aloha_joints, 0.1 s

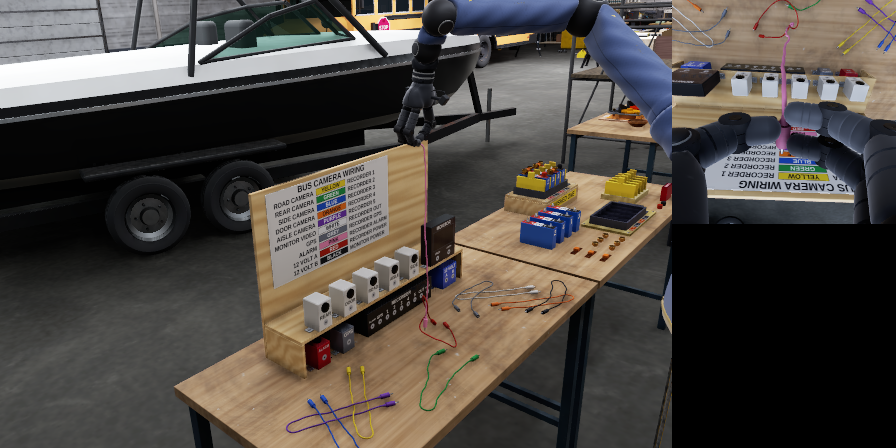R joints 146 47 -135 95 -84 27 66, 767 -480 644, 13 -7 -99, 49 87 0, 3, tips 0 -14 158, 15 9 159, -15 13 161. Torso joints 907. Base. Camera 553 1134 1012, 26 -90 -35, -97 -26 -5
[2.550, 0.812, -2.355, 1.665, -1.467, 0.471, 1.150, 0.02, 0.000, -0.014, 0.158, 0.015, 0.009, 0.159, -0.015, 0.013, 0.161, 0.907, 0.000, 0.000, 0.000]

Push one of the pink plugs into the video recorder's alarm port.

[2.550, 0.812, -2.355, 1.665, -1.467, 0.472, 1.150, 0.00, 0.000, 0.000, 0.149, 0.015, 0.000, 0.154, -0.015, -0.001, 0.153, 0.907, 0.000, 0.000, 0.000]
